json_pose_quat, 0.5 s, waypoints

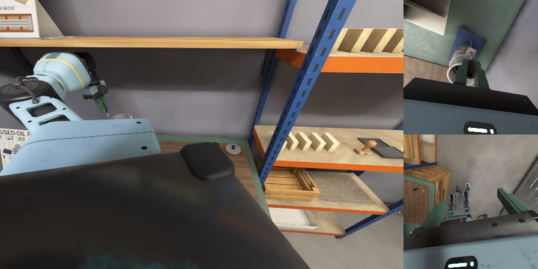R 431 -259 483, 0 -1 -100, 0 -100 1, 110. L -86 833 287, 0 1 -100, 40 92 0, 15. Base. Head 64 38. Camera 85 77 598, 34 71 -62, 90 -44 0
{"right": {"position": [0.431, -0.259, 0.483], "rotation": [0.003, 1.000, 0.001, 0.002], "gripper": 0.110}, "left": {"position": [-0.086, 0.833, 0.287], "rotation": [0.002, -0.205, -0.979, -0.002], "gripper": 0.015}, "base": [0.000, 0.000, 0.000], "head": [1.118, 0.664]}

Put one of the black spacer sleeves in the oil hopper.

{"left": {"position": [-0.084, 0.835, 0.284], "gripper": 0.009}, "head": [1.116, 0.664]}
